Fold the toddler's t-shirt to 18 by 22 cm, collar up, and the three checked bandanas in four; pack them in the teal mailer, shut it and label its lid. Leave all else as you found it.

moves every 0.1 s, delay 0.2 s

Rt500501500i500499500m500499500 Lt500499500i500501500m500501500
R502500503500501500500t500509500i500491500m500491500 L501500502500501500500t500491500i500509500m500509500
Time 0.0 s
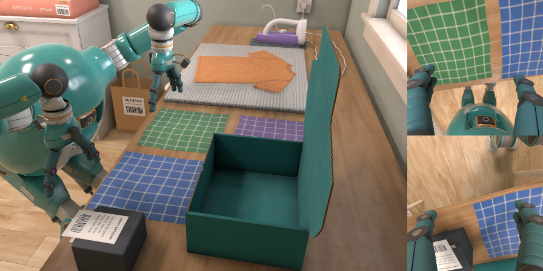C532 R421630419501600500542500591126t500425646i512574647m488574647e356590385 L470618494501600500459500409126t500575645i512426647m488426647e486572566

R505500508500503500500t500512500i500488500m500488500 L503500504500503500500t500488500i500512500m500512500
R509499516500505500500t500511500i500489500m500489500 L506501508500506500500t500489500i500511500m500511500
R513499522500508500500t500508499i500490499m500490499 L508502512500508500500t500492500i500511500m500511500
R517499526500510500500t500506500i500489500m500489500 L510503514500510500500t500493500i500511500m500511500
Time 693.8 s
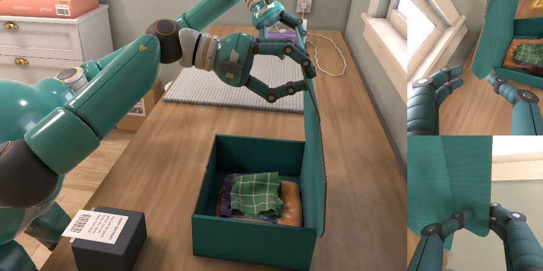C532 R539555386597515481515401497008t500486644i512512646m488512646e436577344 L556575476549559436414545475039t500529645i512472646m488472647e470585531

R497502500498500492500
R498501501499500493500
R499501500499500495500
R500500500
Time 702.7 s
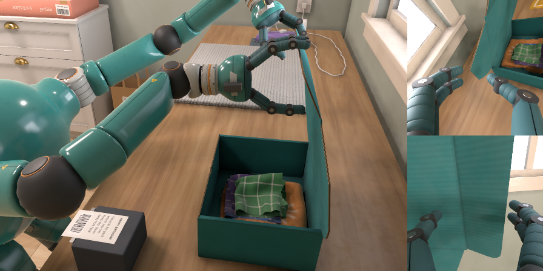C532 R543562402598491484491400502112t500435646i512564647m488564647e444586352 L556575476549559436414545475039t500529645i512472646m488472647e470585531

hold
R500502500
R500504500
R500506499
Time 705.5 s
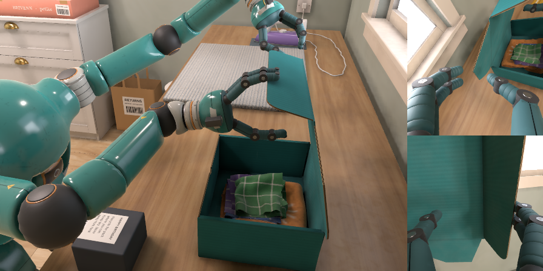C532 R533577404596477485478403503110t500435646i512562647m488562647e444595346 L555575476550559436414545475039t500529645i512472646m488472647e470585531

Ri500496501
Rm500497500
R501505500i500497500
R500507500i500497500m500498500
R499509500i500498500
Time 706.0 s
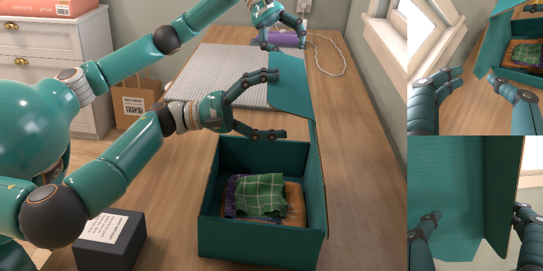C532 R533578404596477485478403503110t500435646i512562647m488562647e444595346 L555575476549559436414545475039t500529645i512472646m488472647e470585531

R499510500
R499512500m500497501
R500513500i500497501m500497501
R500513499
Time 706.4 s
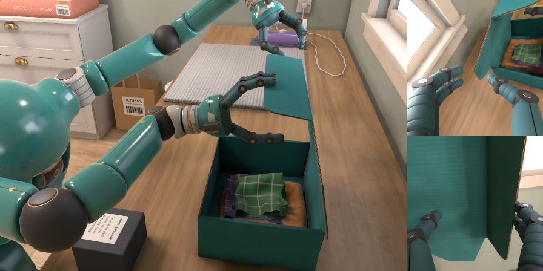C532 R532581404596477485478403503111t500435646i512563646m488563647e444597345 L555575476549559436414545475039t500529645i512472646m488472647e470585531

R500513499i500497501m500497501
R501513500500500502500e500503499
R501513500e501501502
R500513500500501503500
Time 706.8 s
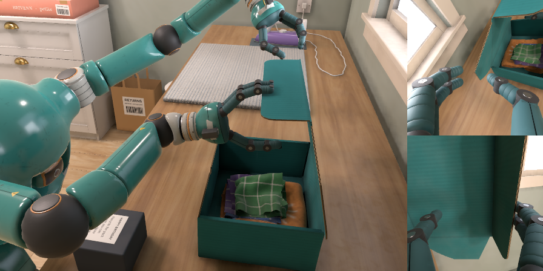C532 R532585404596478485479402503113t500435646i512564646m488564647e444599345 L556575476549559436414545475039t500529645i512472646m488472647e470585531

R500514500500500504500
R501513500501500505500 L501501500
R501512500501500505500
R502511500501500504500
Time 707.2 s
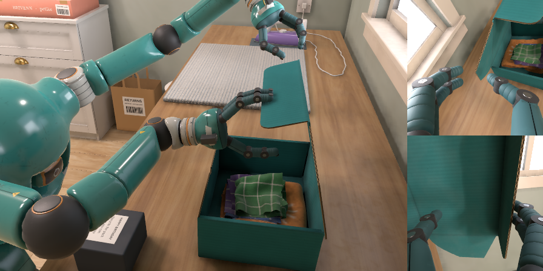C532 R531590404597482484483402503113t500435646i512565646m488565647e444600345 L556575476549559436414545475039t500529645i512472646m488472647e470585532

R503511499500500503500i500495501m500495501
R503509499500500503500
R503508500
hold
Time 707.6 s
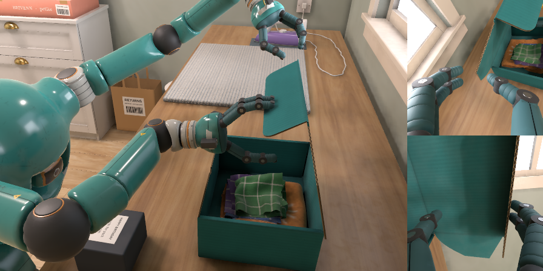C532 R532593404598486484487401503113t500435645i512565646m488565647e444601344 L556575476549559436414545475039t500529645i512472646m488472647e470585531

hold
Ri500495501
Rm500494501
R501503499500500502500i500494501
R502504499
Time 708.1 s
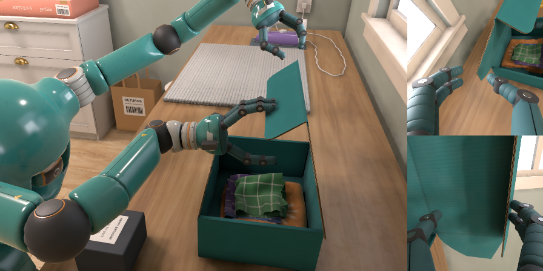C532 R532594404598487484487401502113t500435645i512564646m488564647e445601345 L556575476549559436414545475039t500529645i512472646m488472647e470585531

R502504500
R502506500501500502500
R503508500501500503500
R503508499500500503500
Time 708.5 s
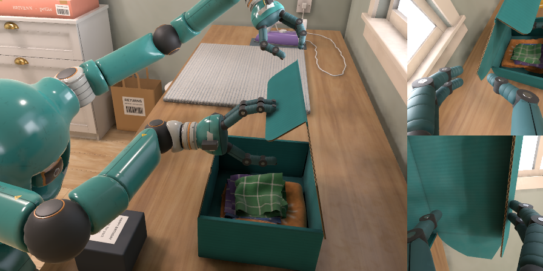C532 R532594404598488484488401502112t500435645i512564646m488564647e444601345 L556575476549559436414545475039t500529645i512472646m488472647e470585531

R504508499500500503500
R505508499500500503500
R505509499500500503500i500496501e501499502
R505508499
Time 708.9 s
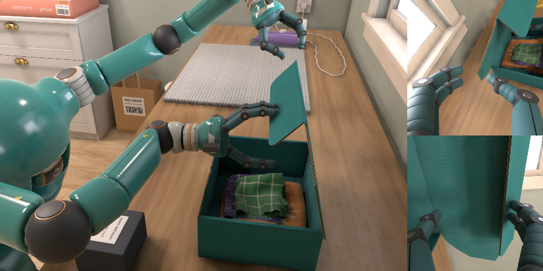C532 R533597404598491484491400501112t500435645i512564646m488564646e445602345 L556575476549559436414545475039t500529645i512472646m488472647e470585531

R505506499500500502500
R505506499
R505506499501500502500m500496501
R505505499
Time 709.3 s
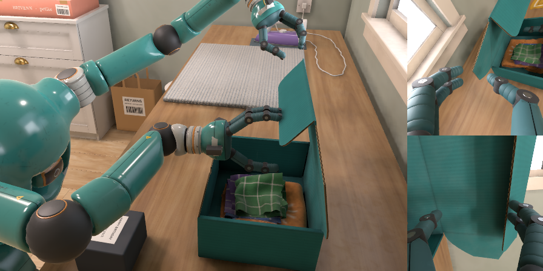C532 R535599404599493484493400501112t500434646i512563647m488563647e445602345 L556575476550559436414545475039t500529645i512472646m488472647e470585531

R504503499
R502500500500500501500i500501500m500501500
Ri500503499m500503499
hold
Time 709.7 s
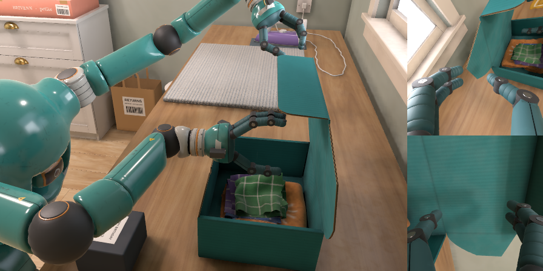C532 R536600403599495484495400501109t500435646i512560647m488560647e445603345 L556575475549559436414545475039t500529645i512472646m488472647e470585531

hold
Ri500501500m500501500
Rt500503500i500498500m500498500 Lt500502500i500498500m500498500
R497499498500500501500t500511500i500489500m500489500 L500501500500499499500t500503500i500497500m500497500
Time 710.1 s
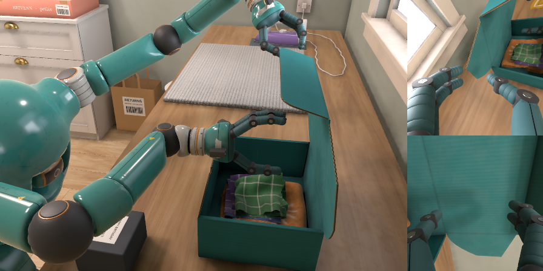C532 R536600403599495484495400501111t500435646i512563646m488563647e445603345 L556575475549559436414545475039t500529645i512472646m488472647e470585531

R492497495500500502500t500512500i500488500m500488500 L500501499t500503500
R487494491500500504500t500510500i500488500m500488500 L500501499499499498500
R483492488501500506500t500506500i500488500m500488500 L500502498499499498500
R482490485501501507500t500504500i500488500m500488500e487484484 L500503498499499497500
R483489482501501508500t500505500i500488500m500488500 L500502498499498497500
